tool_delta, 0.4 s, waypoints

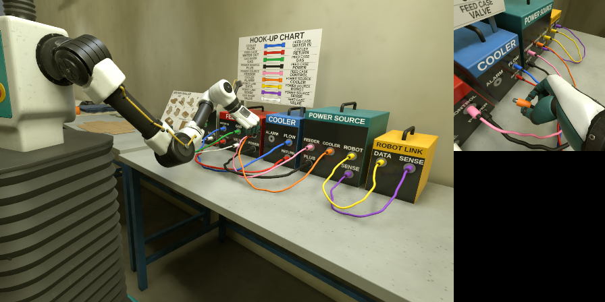R 107 223 1051, 14 83 53, 87 15 -47, 4, tips 17 34 124, 16 60 125, 6 45 62, -10 43 55, -22 42 51. Base. Camera 377, 1 28 96, 100 -3 0

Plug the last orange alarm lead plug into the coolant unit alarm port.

R536533551490499526496t503535483i507465481m500500500r500500500l500500500 B500500500
